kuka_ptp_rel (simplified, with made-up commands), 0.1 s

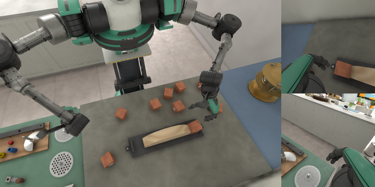R joints 110 55 -129 102 98 -111 -144, 354 -384 139, 1 -41 -91, -97 -23 10, 77, tips 15 1 124, 24 93 126, 6 93 125, -10 40 66, -21 39 60. L joints 72 60 -74 109 59 -87 96, 487 243 138, -14 -27 -95, -68 -67 29, 78, tips 15 0 124, 24 -93 126, 6 -93 126, -10 -40 66, -22 -39 60. Torso joints 307. Base. Camera 651 -95 759, -49 13 -86, 28 96 -1

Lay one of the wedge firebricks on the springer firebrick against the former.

R: GRIP(76.8)
L: PTP_REL {A1 0.29, A2 -2.17, A3 -0.44, A4 -0.62, A5 0.17, A6 -4.26, A7 3.52}
L: GRIP(78.2)
